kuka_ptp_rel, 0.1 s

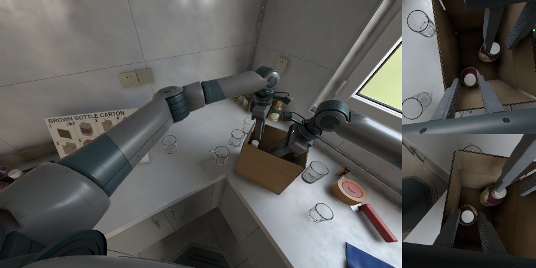R joints 67 52 -67 120 82 -83 -6, 547 -199 196, 11 29 -95, 94 -34 0, 40. L joints 81 -3 -77 66 84 -90 -43, 645 -155 214, -6 -18 -98, -94 34 0, 40. Torso joints 772. Base. Head 12 46. Camera 136 14 698, 68 14 -72, 21 -98 0

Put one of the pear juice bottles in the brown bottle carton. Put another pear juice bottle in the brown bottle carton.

R: PTP_REL {A1 1.77, A2 -0.64, A3 0.78, A4 -0.29, A5 1.43, A6 -1.39, A7 1.22}
L: PTP_REL {A1 0.97, A2 1.48, A3 0.10, A4 1.17, A5 0.02, A6 0.11, A7 4.36}
L: GRIP(44.0)
SET_torso({t1 -0.8})
